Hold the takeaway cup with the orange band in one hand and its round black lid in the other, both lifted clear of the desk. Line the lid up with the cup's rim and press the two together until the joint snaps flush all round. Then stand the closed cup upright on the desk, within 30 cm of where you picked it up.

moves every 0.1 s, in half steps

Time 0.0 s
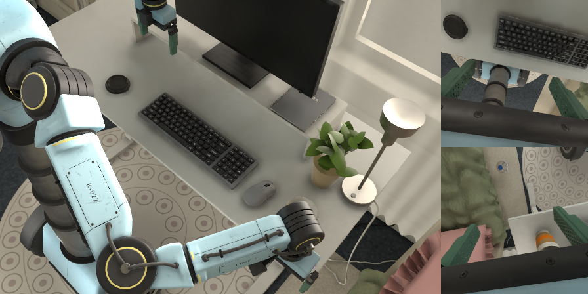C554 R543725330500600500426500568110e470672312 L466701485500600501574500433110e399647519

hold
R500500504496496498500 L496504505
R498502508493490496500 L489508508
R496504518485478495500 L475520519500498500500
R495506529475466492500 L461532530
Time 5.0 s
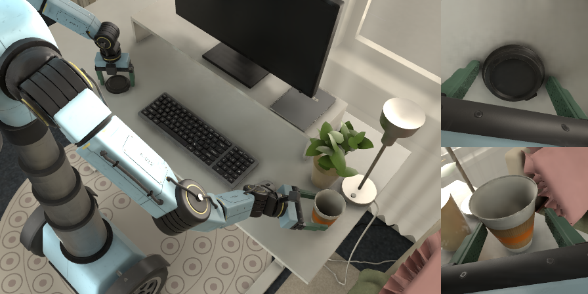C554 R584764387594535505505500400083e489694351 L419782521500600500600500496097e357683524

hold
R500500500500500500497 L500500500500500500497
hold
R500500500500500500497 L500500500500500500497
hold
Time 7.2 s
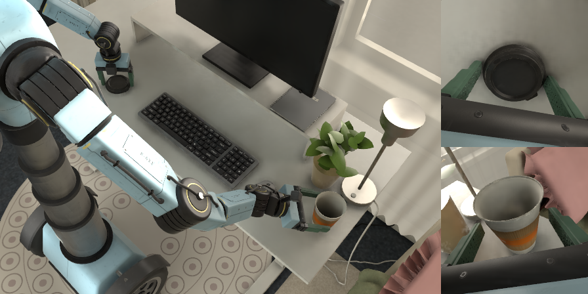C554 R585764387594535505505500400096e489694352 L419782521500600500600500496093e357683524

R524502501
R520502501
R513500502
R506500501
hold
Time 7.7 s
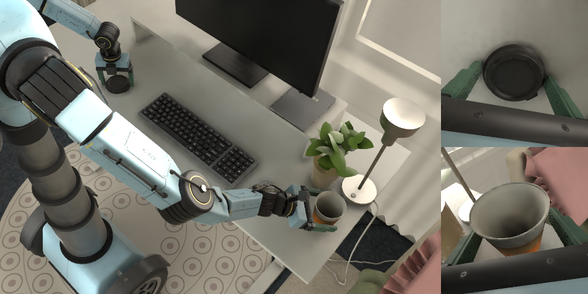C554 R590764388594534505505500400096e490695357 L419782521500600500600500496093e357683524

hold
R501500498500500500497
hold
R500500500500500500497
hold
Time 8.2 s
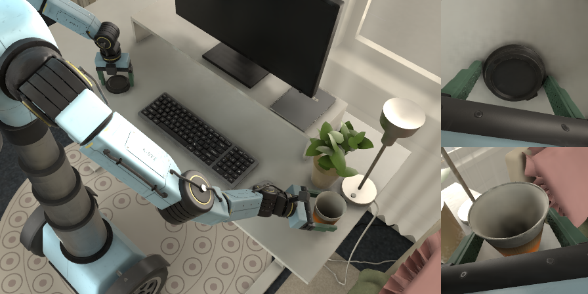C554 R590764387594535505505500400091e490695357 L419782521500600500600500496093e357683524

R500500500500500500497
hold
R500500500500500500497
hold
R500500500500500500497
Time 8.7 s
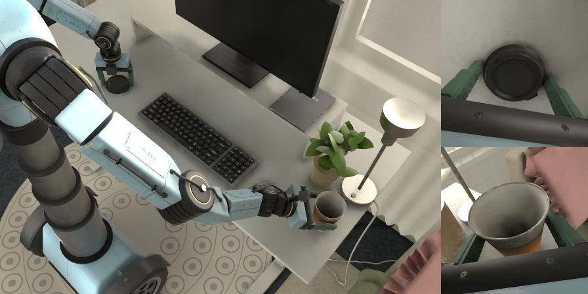C554 R590764387594535505505500400085e490695357 L419782521500600500600500496093e357683524

hold
R500500500500500500497
hold
R500500500500500500497
hold
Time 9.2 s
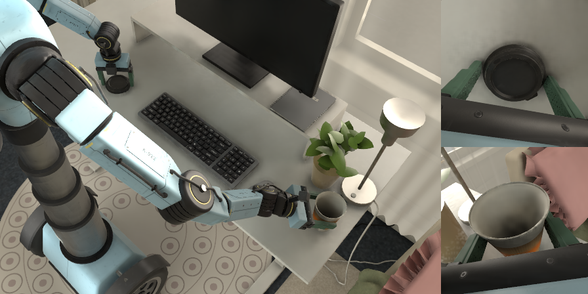C554 R590764387594534505505500400077e490695357 L419782521500600500600500496093e357683524

R500500500500500500497
hold
R500500500500500500497
R500500500500500500497
R500500500500500500497
R500500500500500500497
R500500500500500500497
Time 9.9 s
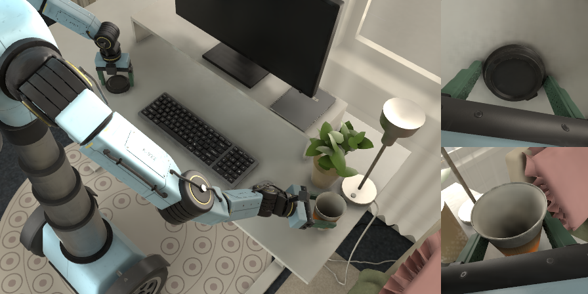C554 R590764387594534505505500400073e490695357 L419782521500600500600500496093e357683524

R498498499500500500497 L500498500
R495488497500498500497 L500488500
R487474494500496500497 L501474498
R469454496500488500497 L504452497
R445438504500480500497 L507430495
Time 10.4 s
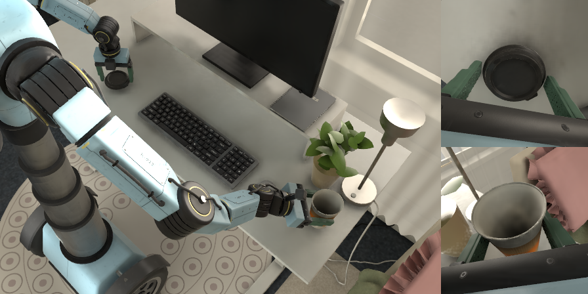C554 R585757386593535511511500401071e490690347 L420774521500600501600500496093e355681526

R419434525500472500497 L517412488
R402444550500464500497 L525404481
R398460568503460499497 L534406476
R397472579503460499497 L543412472
R395482587500458500497 L553416464
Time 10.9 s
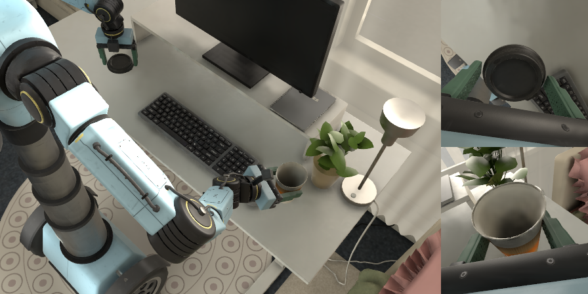C554 R557745402584535541544501410070e491674330 L429749515501600501600499497093e357671531

R396490590500456500500 L560422458
R399496593500458500497 L564432456
R400498596500458500500 L569438454499502502500
R401500599502458501497 L574446449
R403502599502456501500e499526520 L579454447
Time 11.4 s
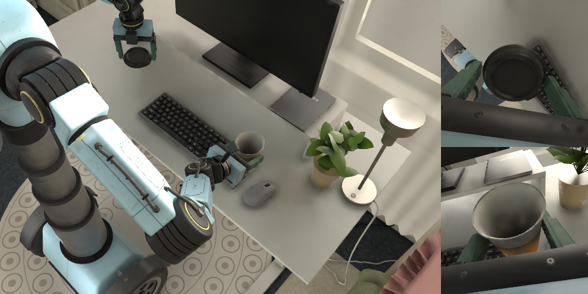C554 R530744428562535570575501434070e490677330 L448731501500600500600500496093e375666528

R403504599500456500500e500532527 L581462444
R405504598501458498497e499536530 L583468443
R405504598502458501500 L584478441
R404502600502456501500 L585486439
R407500599500458500500 L586498437
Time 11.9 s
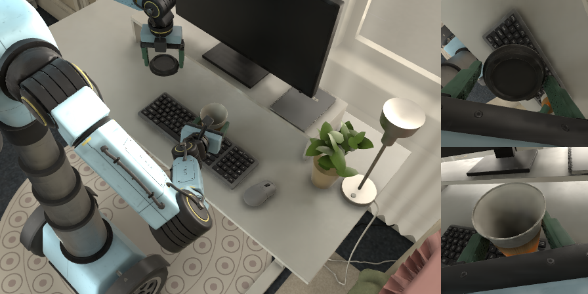C554 R504744455530534589595500468070e489687340 L471725485499600500600501496093e399663515

R411498597500458500500 L585506439
R425496581500464500497 L571512450
R442496565499472502500 L555514460
R461496543499482502500 L535514475499500497500
R476496526500488500500 L521510484
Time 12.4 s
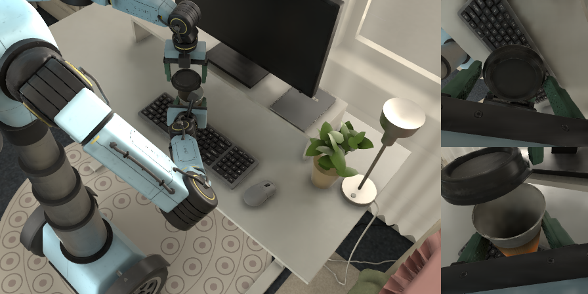C554 R487743473505534594600500494070e492692354 L486727474500600499600500496093e414662496

R490498511
hold
R500500500 L500500500
hold
L501502498
L503504495
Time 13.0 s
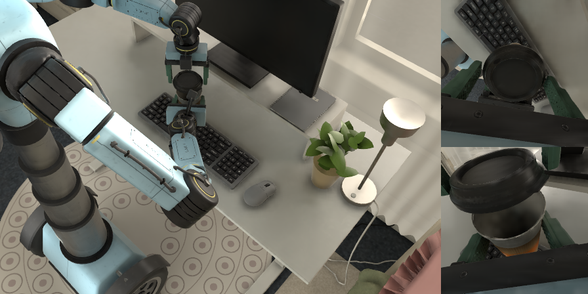C554 R487743474504534594600500496070e492692355 L486728473500600499600500496093e415663495

L503506490
L503508488
L503510488
L504512491
L504512493
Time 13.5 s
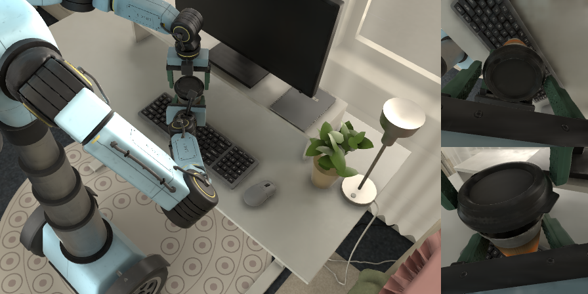C554 R487743474504534594600500496070e492692355 L487731470500600499600500496093e416664492

L502514496
L500516500
L499514502
R500500500500500500497 L500512500
L500510500
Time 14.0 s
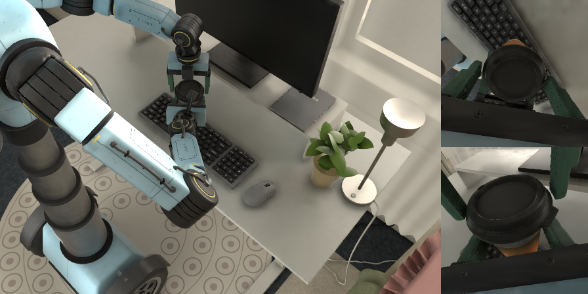C554 R487743474504534594600500496070e492692355 L487734470500600499600500496093e416665491

L500510500
L500512500
L500514500
hold
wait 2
L500504500
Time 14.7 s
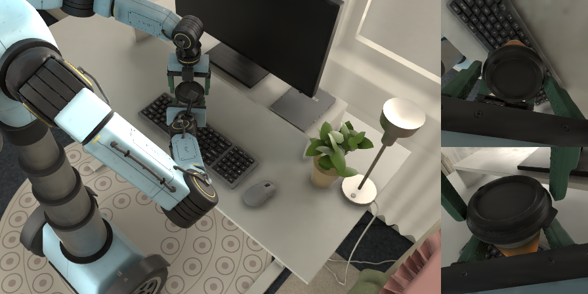C554 R487744474504535594600500495070e492692355 L487735470500600499600500496093e416666490

L500498500500500500517
hold
hold
hold
L500496500
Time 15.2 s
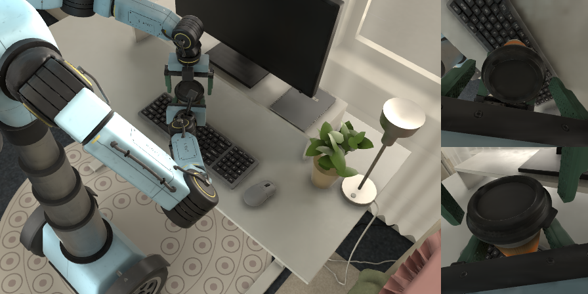C554 R487743474504534594600500496070e493692355 L487735470500600499600500496110e416666490

L497486501
L495472502
L484450510
R501500498 L468434520
R509500491500504500500 L449438531
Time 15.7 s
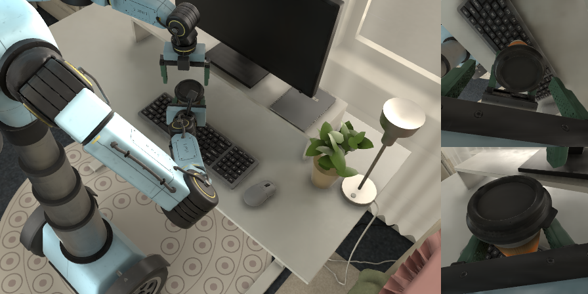C554 R487743474504534594600500496070e492692355 L484725472500600500600500496110e413662498

R523500480500512500500 L437450538
R544500459500522500500 L429462541
R564500438500530500500 L426474542
R581498421500538500500 L423482545
R589496414500542500500 L425488544
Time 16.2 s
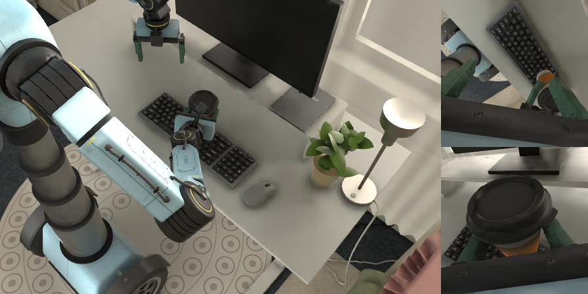C554 R501743460525534591596501473070e491689345 L465715483501600500600499496110e397658518

R591498409500544500500 L437492538
R595498406501544498500 L449496531
R595500406499544497500e503466470 L466498519
R593502405498546499500 L479500512e480506510
R590504406500546500500
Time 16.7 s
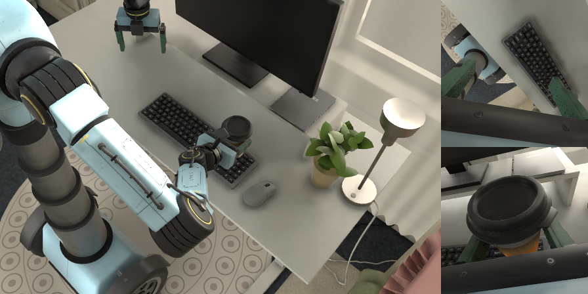C554 R526743435560534572577500436070e491680334 L453714491501600499600499496110e386658526

R591504404500544500500
R592506402500546500500 L500500500
R589510403500546500500 L500500500
R588516402500546500500
R586520402498544499500
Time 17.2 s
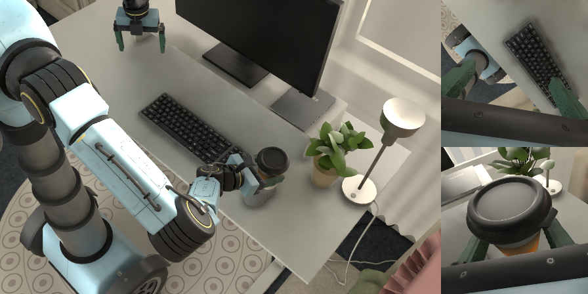C554 R551745408585534541543501410070e491676331 L453714491500600499600500496110e385658526

R582530404498544499500
R579540407500542500500
R564548422500536500500
R549552441499528502500
R529552463499518502500
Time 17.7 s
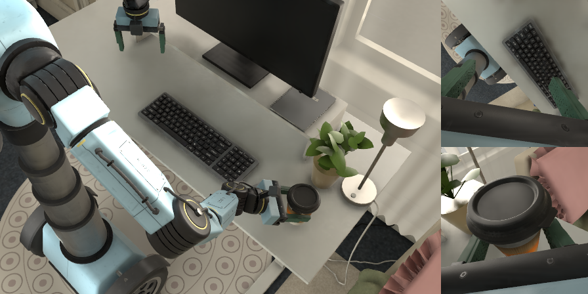C554 R570756385593534509510500400070e488685336 L453714491500600499600500496110e385658526

R517548479500510500500
R506538492
R503522499
R500512500
hold
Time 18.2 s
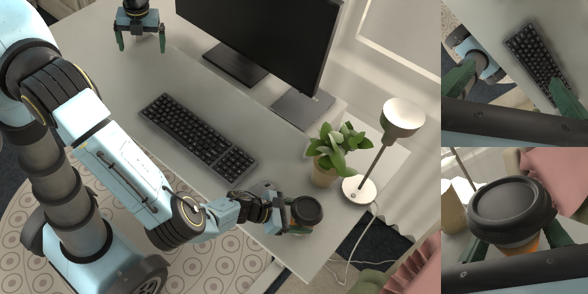C554 R573764383594534505506500400070e486691342 L453714491500600499600500496110e385658526

hold
R500500500499502502540
hold
R500500500500500500500
hold
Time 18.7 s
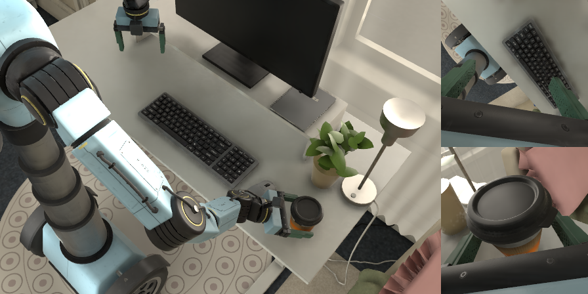C554 R573764383594535505505500400103e486691342 L453714491500600499600500496110e385658526

hold
hold
R497500501
R491496500
R482492500
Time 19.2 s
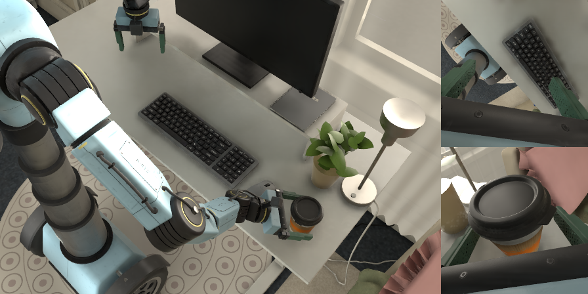C554 R571764383594535505505500400110e486691341 L453714491500600499600500496110e385658526

R465484499
R446476496
R436466495
R430460497
R429454499
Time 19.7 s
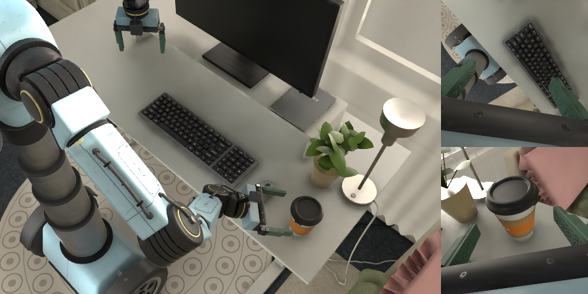C554 R555755382594535505505500400110e485683331 L453714491500600499600500496110e385658526

R429452499e508456470
R436454498
R450460498501500498500
R465470499
R480482499
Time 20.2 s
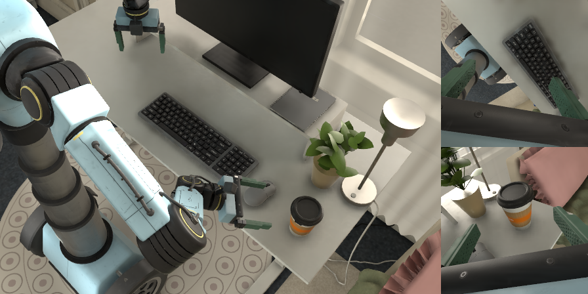C554 R541745381594535505505500400110e487673325 L453714491500600499600500496110e385658526

hold
R498498499
hold
hold
hold
